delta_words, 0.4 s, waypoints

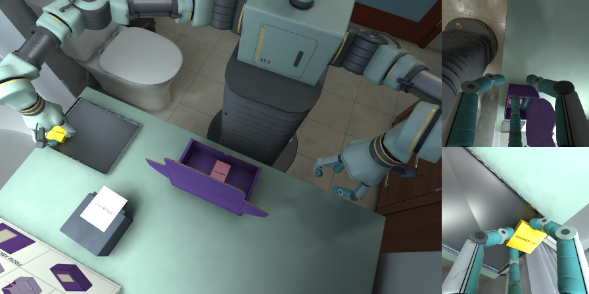R -448 719 349, 0 100 0, -96 0 26, 39, tips 0 -11 143, 33 16 146, -31 15 145. L 284 568 175, -19 98 -1, 27 4 -96, 44, tips 0 30 147, 26 -15 147, -26 -15 147. Base. Camera 745, 4 92 40, 100 -4 0

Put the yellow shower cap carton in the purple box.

R right 32 up 81 near 4 cw 6 close 15t500502499i478496494m522497493 L right 0 tipaway 0 close 1t500499500i500500500m500500500 B500500500
